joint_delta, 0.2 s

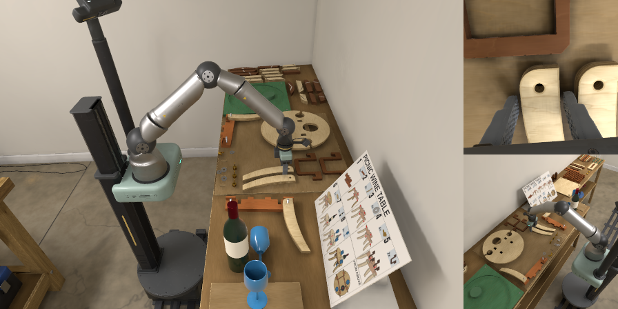R joints -20 48 -23 88 23 48 166, 621 46 27, 0 0 -100, 5 -100 0, 49. Torso joints 539. Base. Camera 501 -976 929, -8 78 -62, 100 4 -8

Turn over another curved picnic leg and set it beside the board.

R500500500500500500500495 B500500500
